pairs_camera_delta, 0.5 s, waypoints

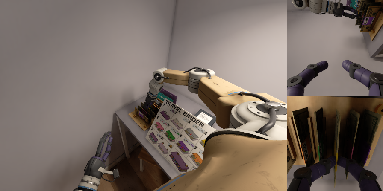R 32 86 806, -18 62 76, -77 40 -50, 0, tips 0 -4 145, 0 8 146. L -149 183 469, 15 -62 77, 0 78 63, 24, tips 0 21 146, 0 -20 147. Base. Head -40 39. Camera 668, 0 -77 -63

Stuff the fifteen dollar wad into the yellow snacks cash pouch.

R: position x=-10 y=-83 z=-74 rotation rx=+3.1 ry=-5.8 rz=+5.4 thumb thumb_x=+0 thumb_y=+30 thumb_z=-22 index index_x=+0 index_y=-43 index_z=-34 | L: position x=+0 y=+0 z=+0 grip=-1 thumb thumb_x=+0 thumb_y=+0 thumb_z=+0 index index_x=+0 index_y=+0 index_z=+0 | base forward=+0 left=+0 turn_left=+0.0 | head pan=+0.1 tilt=+0.0
